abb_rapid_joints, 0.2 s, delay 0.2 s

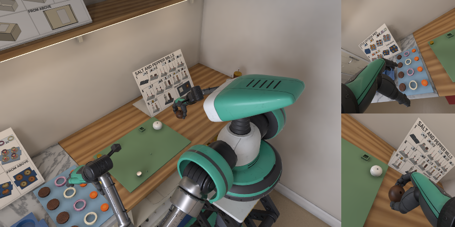R joints 80 57 -75 129 48 -88 77, 462 -155 117, 0 0 -100, 99 -14 0, 45, tips 15 15 124, 24 75 126, 6 76 125, -10 43 56, -22 42 51. L joints -4 55 56 126 64 -108 16, 342 480 239, 0 0 -100, -96 -26 0, 96, tips 15 12 123, 21 -106 124, 4 -106 125, -13 -107 122, -28 -104 102. Torso joints 264. Base. Camera -231 654 1037, 52 -55 -65, -73 -69 0
T_ROB_R: MoveAbsJ [79.5,57.4,-75.1,128.7,47.6,-87.6,76.8], vmax, fine, tool0;
T_ROB_R: g_MoveTo 45.2;
T_ROB_R: Set_thumb [15.0,15.5,124.4];
T_ROB_R: Set_index [23.9,75.0,125.5];
T_ROB_R: Set_middle [5.9,76.2,125.1];
T_ROB_R: Set_ring [-10.2,42.7,56.0];
T_ROB_R: Set_little [-22.0,41.6,50.7];
T_ROB_L: MoveAbsJ [-3.6,55.3,55.6,126.3,63.6,-107.8,16.1], vmax, fine, tool0;
T_ROB_L: g_MoveTo 96.0;
T_ROB_L: Set_thumb [15.1,12.0,123.1];
T_ROB_L: Set_index [21.1,-105.7,124.2];
T_ROB_L: Set_middle [4.0,-106.2,125.3];
T_ROB_L: Set_ring [-12.5,-106.9,121.5];
T_ROB_L: Set_little [-28.1,-104.4,102.2];
Set_torso [263.8];
Set_base [0.0,0.0,0.0];

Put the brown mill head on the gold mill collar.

T_ROB_R: MoveAbsJ [82.4,67.9,-69.6,126.2,53.9,-92.2,77.7], vmax, fine, tool0;
T_ROB_R: g_MoveTo 30.3;
T_ROB_R: Set_thumb [17.7,44.3,117.3];
T_ROB_R: Set_index [21.9,58.8,122.3];
T_ROB_R: Set_middle [5.9,61.6,121.1];
T_ROB_R: Set_ring [-10.7,42.2,56.6];
T_ROB_R: Set_little [-21.5,41.7,50.9];
T_ROB_L: MoveAbsJ [-3.5,55.3,55.6,126.3,63.6,-107.9,16.1], vmax, fine, tool0;
Set_base [0.0,0.1,0.0];
